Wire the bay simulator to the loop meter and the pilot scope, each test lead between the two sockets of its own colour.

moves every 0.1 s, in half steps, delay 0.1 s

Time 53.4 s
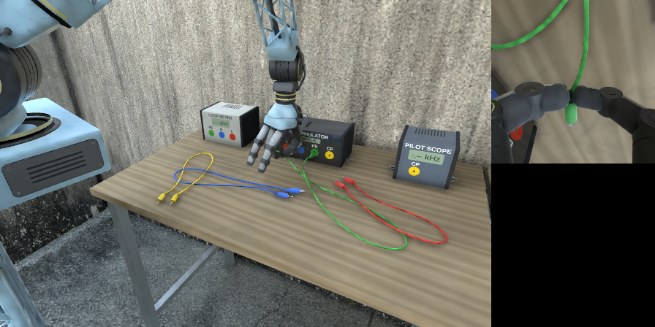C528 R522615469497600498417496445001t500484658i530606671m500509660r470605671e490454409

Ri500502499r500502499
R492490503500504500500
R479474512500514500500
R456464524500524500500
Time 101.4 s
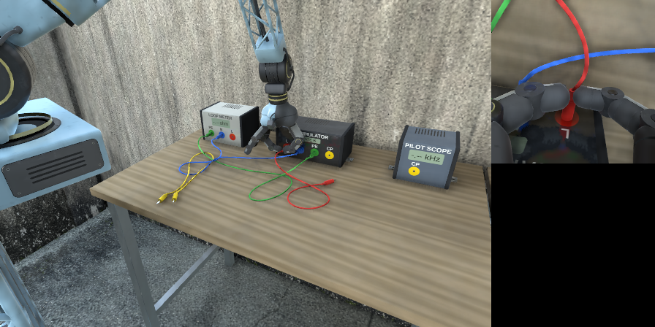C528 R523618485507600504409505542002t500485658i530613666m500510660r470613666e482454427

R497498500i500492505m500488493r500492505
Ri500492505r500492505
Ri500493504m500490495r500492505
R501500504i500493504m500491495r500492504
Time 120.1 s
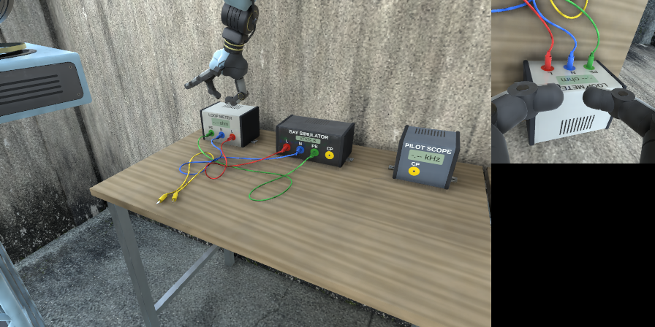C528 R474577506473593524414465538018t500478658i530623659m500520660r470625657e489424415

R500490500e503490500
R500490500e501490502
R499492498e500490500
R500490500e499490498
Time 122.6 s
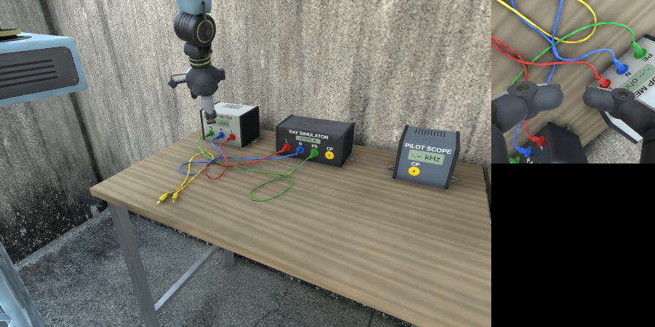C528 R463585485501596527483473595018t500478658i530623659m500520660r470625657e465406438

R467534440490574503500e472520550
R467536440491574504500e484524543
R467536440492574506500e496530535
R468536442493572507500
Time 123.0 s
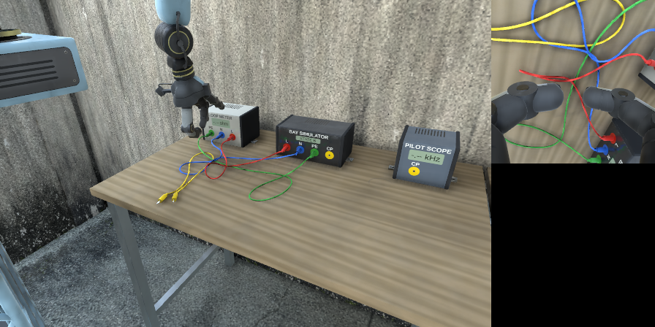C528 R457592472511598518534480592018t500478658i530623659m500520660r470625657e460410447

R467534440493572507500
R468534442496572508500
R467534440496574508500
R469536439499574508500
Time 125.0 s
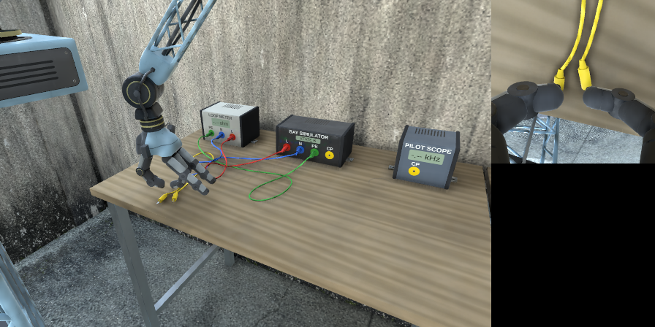C528 R436617434504600499596496472018t500478658i530623659m500520660r470625657e501454427

R477522485500540500500e532570462
R483528490500528500500e526562471
R491532494500514500500e515552487
R498532497e508540497
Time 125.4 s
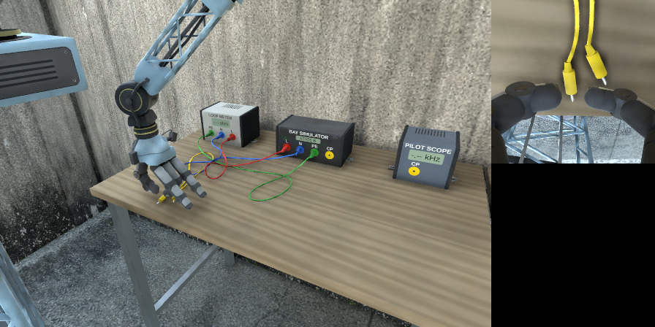C528 R432622431504600498585496447022t500477658i530623659m500521660r470625657e507469420

R500528500t500502500i500502498m500499500e506532498
R500518500t500506500m500495500
Rt500505500
Rm500495500
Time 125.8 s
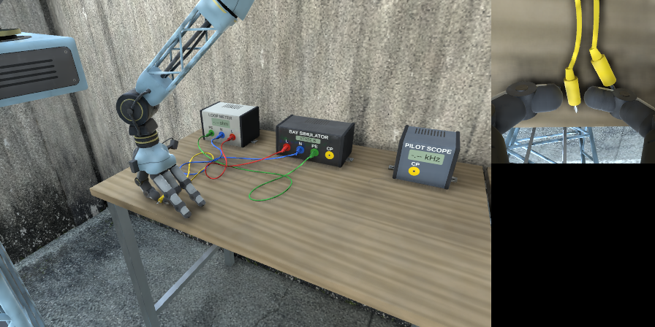C528 R431626431503600498584496446016t500480656i530622660m500519660r470625657e508473420

Rm500495500
Rt500501502
Rt500502501m500495500
Rt500498501m500499500
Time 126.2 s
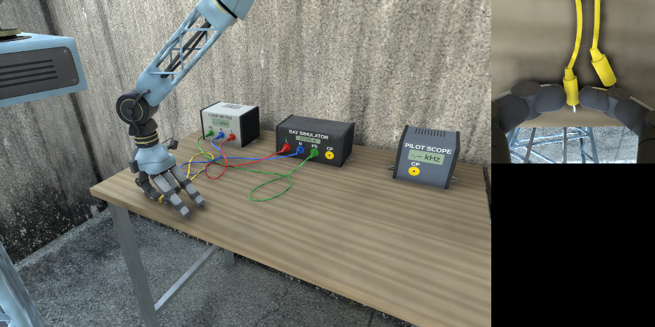C528 R431626431503600498584496446010t500482657i530622660m500515660r470625657e508473420

Rt500500499i500501499m500497498r500497502
Rt500502499i500496503m500494496r500493506
R501504502i500492506r500493506
R499500508500494500500t500503500i500492506m500494498r500492506
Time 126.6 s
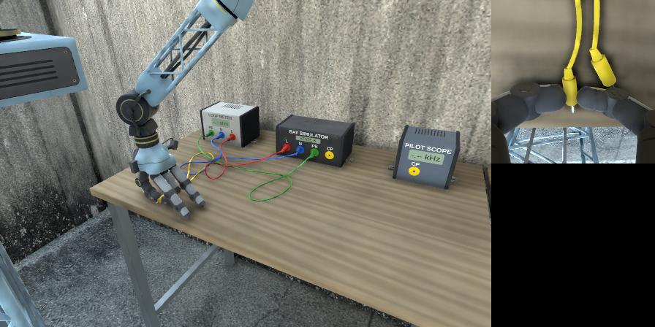C528 R431626431503600498584496446008t500482656i530617664m500513659r470621661e508474420

R493496517500488500500i500494504r500492506
R487496529500478500500t500504499i500495503r500492506
R486500535500470500500t500505499m500494498r500492505
R488504531500472503500i500498501m500494497r500492505
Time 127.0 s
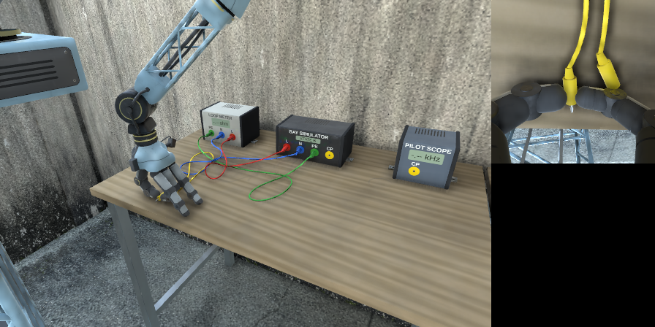C528 R430626434504600498588495452007t500482657i530610669m500512659r470612667e506472426

R490508524500482503500t500503499i500501500m500495498r500495503
R493506515501490504500t500501499m500498499r500500501
R496506508t500499500m500500499r500501499
Rt500498500m500500499r500502499
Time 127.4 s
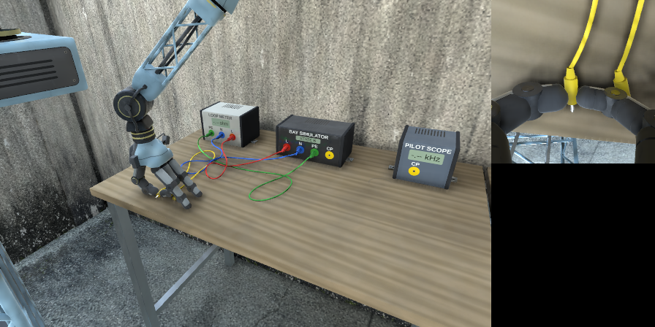C528 R428626439506600498593494464007t500483657i530610669m500513660r470610669e501470435

Rt500498500m500500499
Rt500498500m500501500
Rt500496500m500503500r500501499
Rt500493501i500503498m500507500r500502498
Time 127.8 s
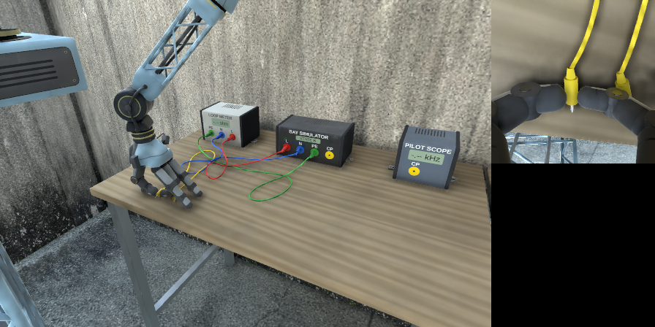C528 R428626439506600498593494465010t500481656i530611668m500514660r470612667e501470435

Rt500492501i500509493m500507500r500510492
Rt500493502i500509493m500504500r500511491
R501504502t500494503i500513489m500503501
R505504511t500495503i500506494
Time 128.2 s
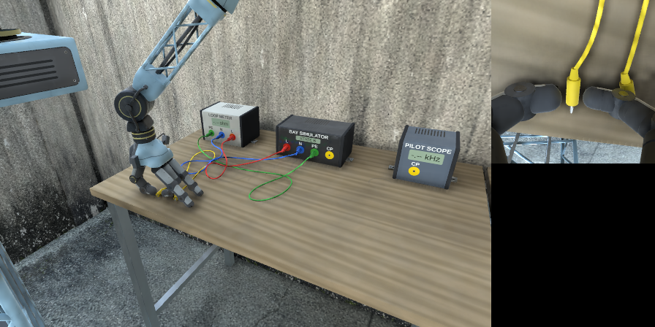C528 R428626439504600498594495465021t500476656i530618663m500520659r470622660e501470434

R509504523t500495503i500505495r500504497
R511504532t500495504i500502498
R511504532t500499503
R508504521t500501501m500498499r500500499
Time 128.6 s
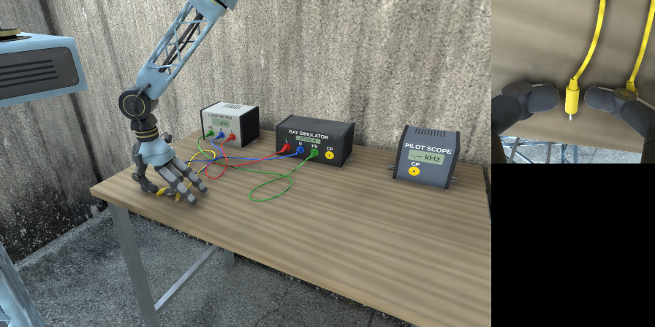C528 R429626442503600498594496466024t500474656i530624657m500521660r470624658e500468436

Rt500504500i500495504m500495498r500495504
Rt500505499i500493506m500492496r500493506
Ri500493506m500494497r500492506
Rt500500502i500504497m500504502r500504497
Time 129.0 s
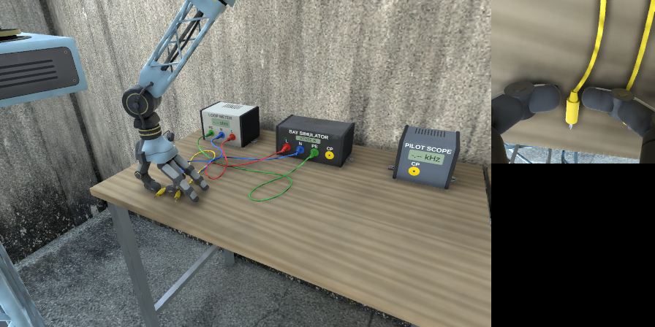C528 R430626445503600498594497466017t500477656i530621660m500517658r470621660e499466437

R503504500
R504508499500502497500t500497503
R506510498500504497500t500501502m500497501
Rt500503502
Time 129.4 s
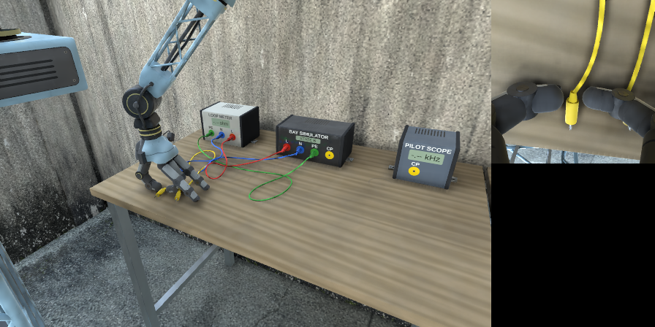C528 R430626445504600499594496465018t500478656i530624657m500520659r470624658e499467436

Rm500496501
Rt500503502m500496501
Rt500502502m500496501
Rt500502502m500496501
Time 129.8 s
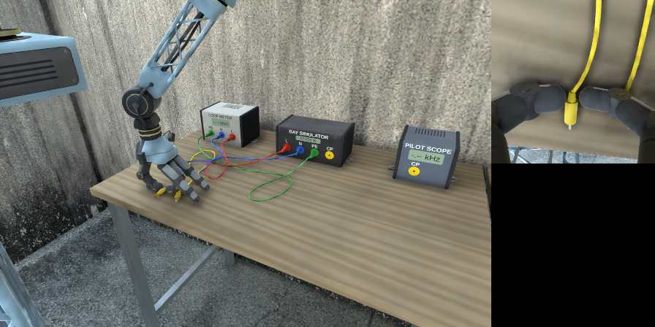C528 R430626445504600499593496464011t500481656i530625657m500516659r470624657e500467436

Rt500502502m500496501
Rt500502502m500496501
Rt500503502m500496501
Rt500498502m500500501
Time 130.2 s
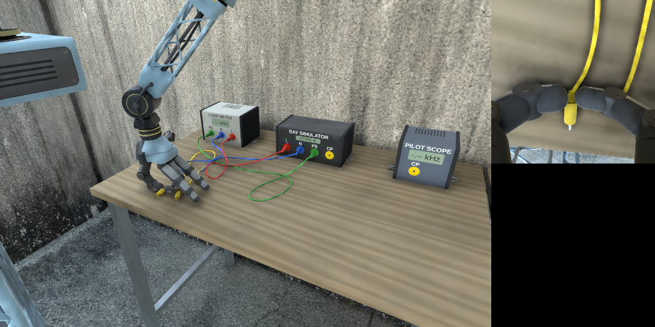C528 R430626445504600499593496464005t500483656i530625657m500511659r470624657e500467436

R503510500t500500501i500499501m500497499r500499501
Rt500502500i500496504m500494498r500494505
Rt500503500i500491507m500493497r500493506
Ri500491507r500492506
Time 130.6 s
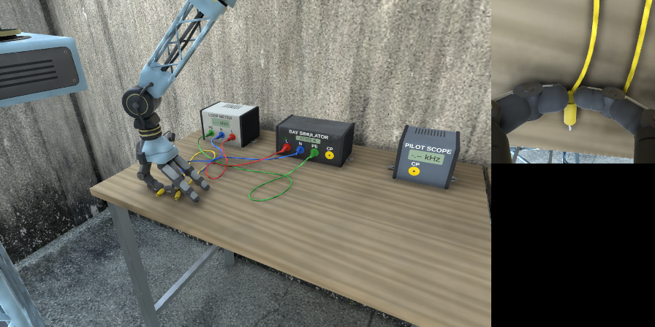C528 R431626445504600499593496464002t500484656i530622659m500510659r470621660e500467436

R503504500i500492506r500492506
R503496500i500492506r500492506
R503484500t500503500i500492505m500494497r500492505e499482496
R500468500t500504499i500492505m500493497r500492505e497468492
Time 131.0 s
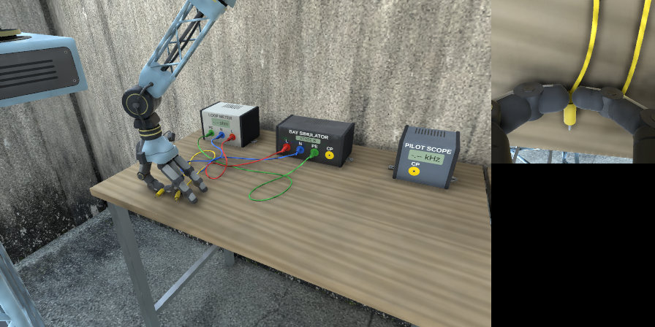C528 R431626445504600499593495464002t500484656i530614666m500509659r470614666e499467436

R500454500t500503499i500492505m500496498r500492505
R500446500t500502500i500493504m500497499r500492504
R500456500i500496502r500496502
R500476500i500500499r500501499
